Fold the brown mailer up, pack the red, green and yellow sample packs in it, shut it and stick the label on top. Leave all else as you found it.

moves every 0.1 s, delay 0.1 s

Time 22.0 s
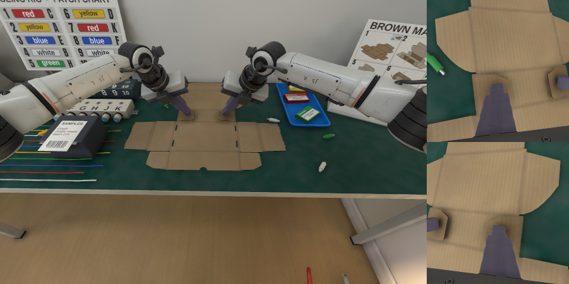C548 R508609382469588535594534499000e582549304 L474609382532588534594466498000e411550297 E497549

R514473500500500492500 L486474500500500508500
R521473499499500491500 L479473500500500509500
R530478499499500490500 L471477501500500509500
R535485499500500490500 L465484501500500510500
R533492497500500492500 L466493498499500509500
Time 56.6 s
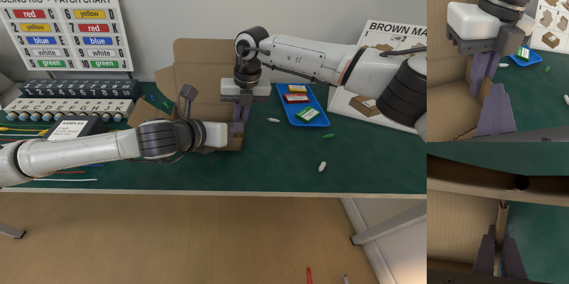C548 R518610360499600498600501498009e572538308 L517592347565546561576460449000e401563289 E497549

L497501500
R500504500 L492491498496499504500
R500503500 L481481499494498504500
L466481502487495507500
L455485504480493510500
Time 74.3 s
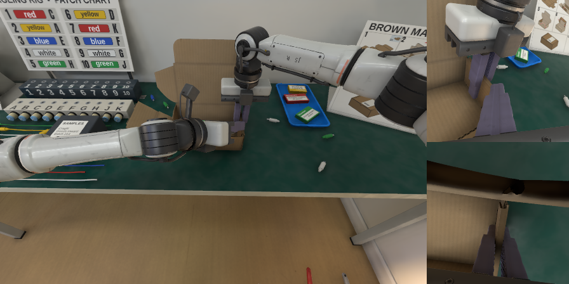C548 R519610361499600499600501498009e571539309 L518592349566545561575460448000e401561290 E497549

hold
hold
hold
R500508501499501499490
hold
hold
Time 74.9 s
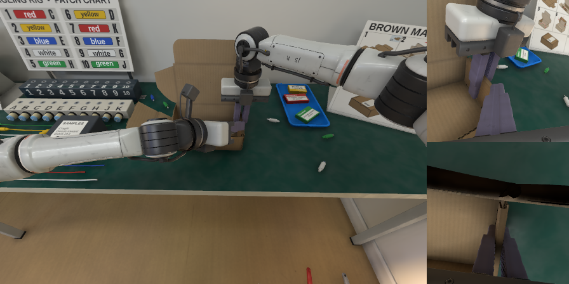C548 R519610361499600499600501498009e571539309 L518592349566545561575460448000e401561290 E497549

L500527501
R501506500499500499500 L500517500
R501504500 L499505500
L491493498495498505500
L480483497493497505500
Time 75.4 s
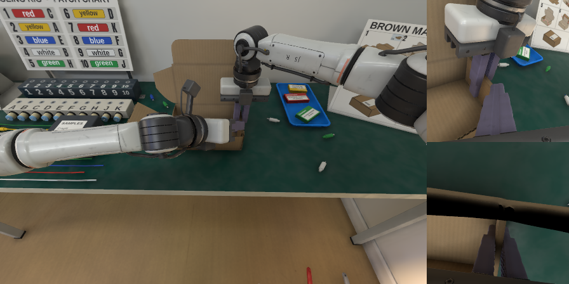C548 R518610360500600499600500499009e571538308 L517592347563550559577460451000e401558290 E497549

L464480501486495507500
L451485505479492511524
L444491509474491515500
L443496513472491518500
L445503518473491521500
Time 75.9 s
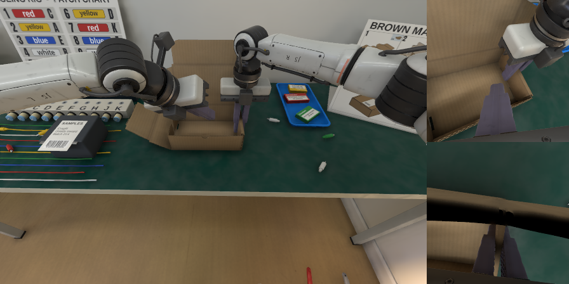C548 R519610361500600499600500499009e571538308 L493584350544578545590464475000e395538290 E497549

L448510522474492523500
L454515523477494522500
L461518522480495520500
L471526517484496516500
L485540511489498510500
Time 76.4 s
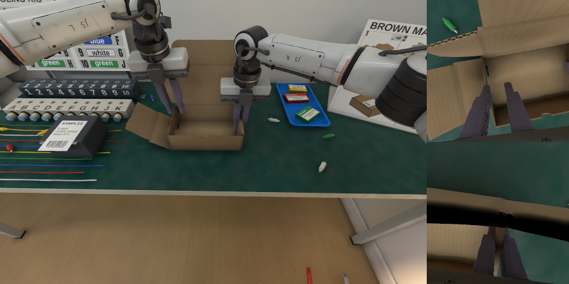C548 R518610360500600499600500499009e571538308 L469590361506599509600494497024e413528298 E497549

L494543506493499505496
L498532503
L500518502500500501476
L500508501
hold
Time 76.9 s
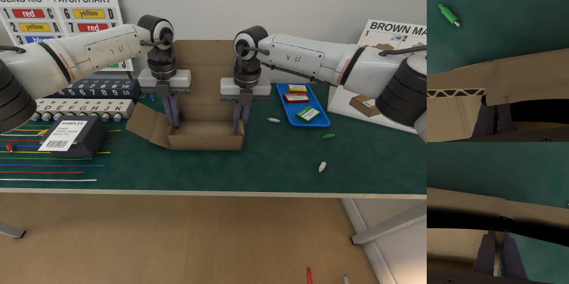C548 R519610361500600499600500498009e571538308 L466605363500600500600500498002e424536302 E497549

hold
hold
hold
L501504500502500500500
L501507498505500500500
L500510497508501500500
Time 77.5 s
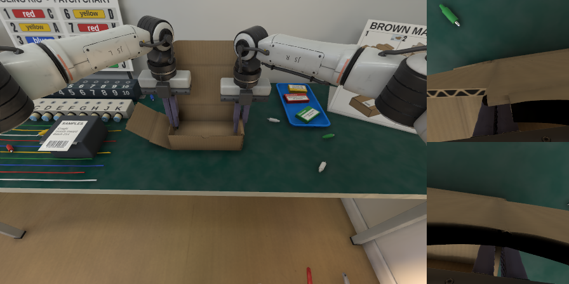C548 R519610361500600499600500498009e571538308 L466606363500600502600500499002e422536301 E497549

L500511496508501500500
L501512496507501500500
L501514496508500500500
L501515495506501500500
L501515494502501500500
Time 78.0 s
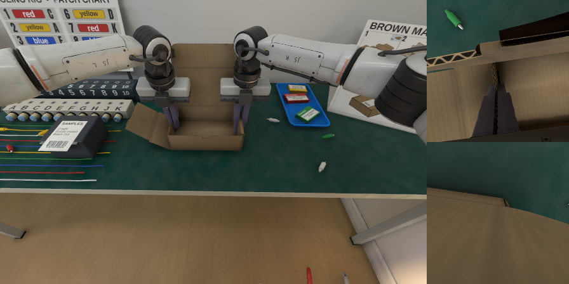C548 R518610361500600499600500499009e571538308 L466607363500598518600500499002e413535299 E497549

L501513495499501500518
L501511495497501500500
L501508492495501500516
L500504487492501500500
L500494485492500500500
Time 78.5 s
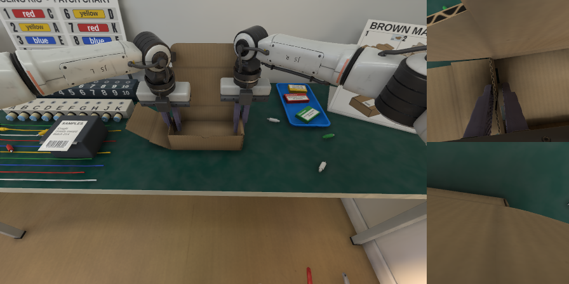C548 R519610360500600499600500499009e571538308 L466609361500598518600500498020e412536298 E497549

L500493483493500500500
L500495486495500500482
L500498494497500500500
hold
R501504500500501500500
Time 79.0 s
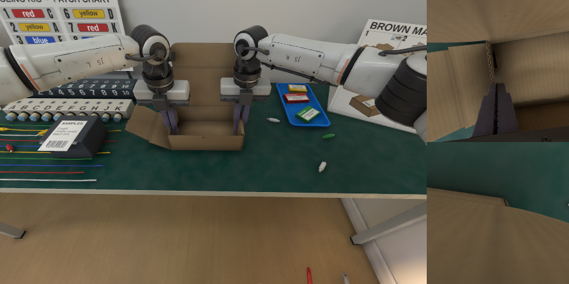C548 R519610360500600498600500499009e571538308 L466606354500600508600500498002e411534298 E497549

hold
hold
L499501501497500500500
L499504502494500500500
L499507503491500500500
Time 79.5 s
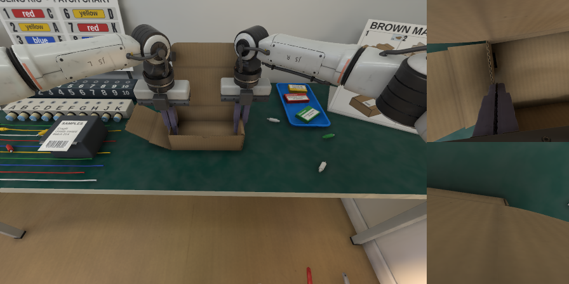C548 R519610360500600499600500499009e571538308 L466606354500600506600500498002e412535298 E497549

L500508504491500500500
L500508503491500501500
L500510502491500501500
L500510502492500500500
L500510503
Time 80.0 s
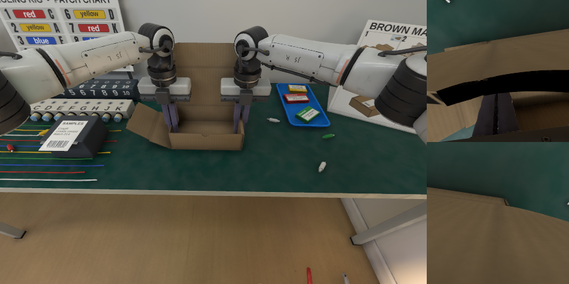C548 R519610361500600499600500498009e571538308 L466608356500600491600500498003e422537302 E497549

hold
hold
L500506503501500500518
L500501503503500500500
L500486502505499499500
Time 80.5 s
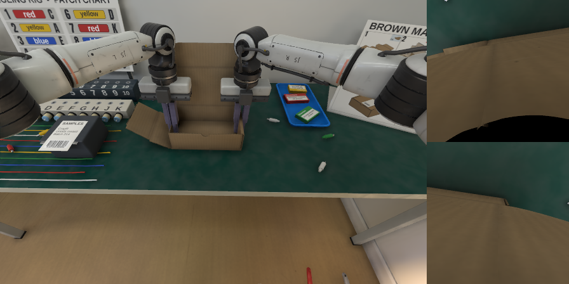C548 R519610361500600499600500498009e571538308 L466608356500599489600500497002e424537302 E497549

L500469500507499498500
L501459499510500496500
L506460498513501493480
L520469494518503488500e460487483
L535480489522505483500e459496481
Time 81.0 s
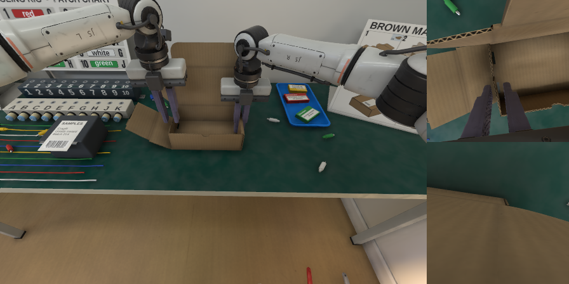C548 R519610360500600499600500498009e571538308 L467592355506600505600494496020e411529297 E497549

L545487485524506480500
L550489485525507478500
L555494488526509479500
L558500492525510481500
L560507496524511483500
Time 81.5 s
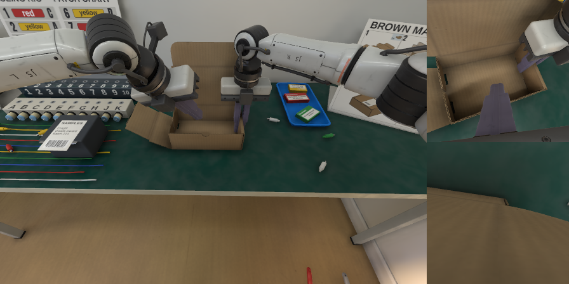C548 R519610361500600499600500498009e571538308 L491584348541579546591466475000e394533289 E497549

L558512499522510486500
L545514501514507491500
L528514503507503496500
R500506500 L513516504503501499500
R500509501499501500500 L504518502
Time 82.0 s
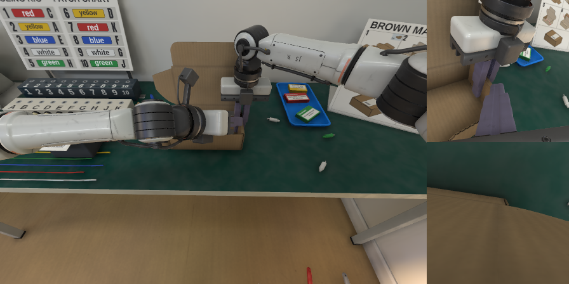C548 R519610360500600499600500498009e571538308 L517589347563551559578461451000e401551292 E497549

R500512501 L500518501
R500514501 L500520501
R500517501 L499525501
R500518501 L499529501
R500519501 L499531501
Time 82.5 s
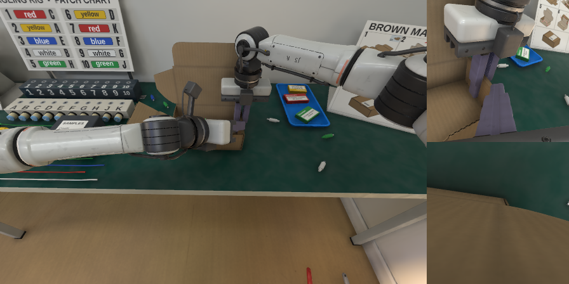C548 R519610362499600499600501498009e571539309 L518592349565547560576461449000e402557292 E497549

hold
R500518501 L504525499
hold
hold
L503512499
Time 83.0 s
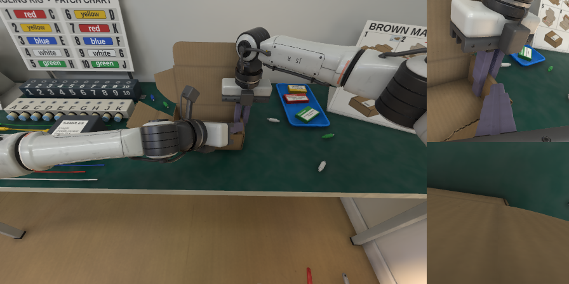C548 R519610362498600499600501498009e572539309 L517594350564546561577460449000e401559291 E497549

L501500499
R501515501 L495489497495500503500
R502511500 L487479496495500503500
R502508500 L469479502488496507500
R502506500 L456484505480493510500
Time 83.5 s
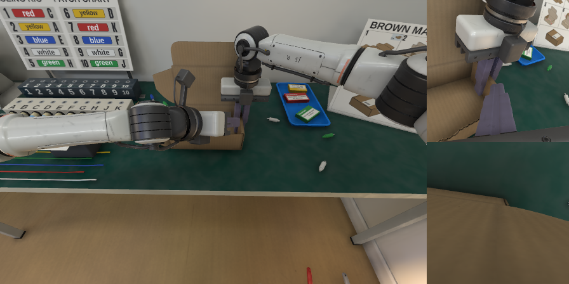C548 R519610361500600499600500498009e571538308 L512587347561554558579460454000e399551291 E497549

R502505500 L447488507476491512500
L443491507476491513516
L442494509478492512500
L440498511480492512500
L439502513483492512500
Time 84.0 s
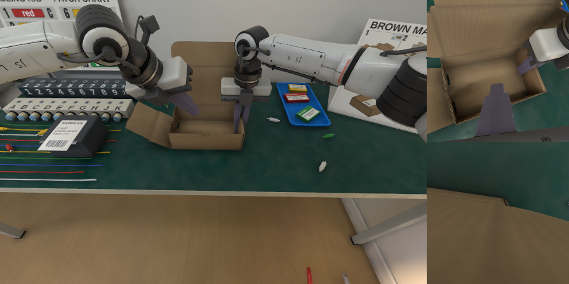C548 R519610361499600499600501498009e571538308 L483582351538585537592466483001e393530288 E497549

L439504515485492511500
L438504515486492510500
L438504514487493509500
L439505511491494506500e494498495
L441507507496495502500e484501488
